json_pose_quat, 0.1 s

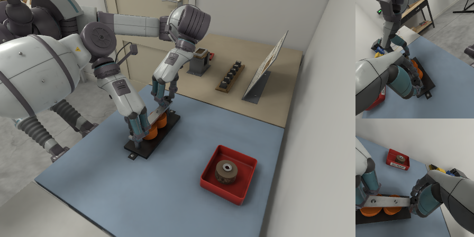R 704 -90 942, -1 -1 -100, 90 -44 -1, 27, tips 22 33 153, 34 79 154, 9 80 154. L 705 89 943, -1 1 -100, 10 99 1, 27, tips 21 -33 153, 34 -81 155, 9 -80 154. Base. Camera 1019 -399 1373, -36 65 -67, 87 49 0
{"right": {"position": [0.704, -0.090, 0.942], "rotation": [0.001, 0.848, 0.529, -0.007], "gripper": 0.027, "thumb": [0.022, 0.033, 0.153], "index": [0.034, 0.079, 0.154], "middle": [0.009, 0.080, 0.154]}, "left": {"position": [0.705, 0.089, 0.943], "rotation": [0.006, -0.052, -0.999, -0.005], "gripper": 0.027, "thumb": [0.021, -0.033, 0.153], "index": [0.034, -0.081, 0.155], "middle": [0.009, -0.080, 0.154]}, "base": [0.000, 0.000, 0.000]}

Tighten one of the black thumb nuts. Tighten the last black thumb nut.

{"right": {"position": [0.703, -0.091, 0.944], "rotation": [-0.002, 0.720, 0.694, -0.005], "gripper": 0.031, "thumb": [0.021, 0.030, 0.153], "index": [0.034, 0.082, 0.154], "middle": [0.009, 0.085, 0.154]}, "left": {"position": [0.703, 0.089, 0.945], "rotation": [0.003, 0.155, -0.988, -0.005], "gripper": 0.032, "thumb": [0.021, -0.030, 0.153], "index": [0.034, -0.086, 0.155], "middle": [0.009, -0.084, 0.154]}}
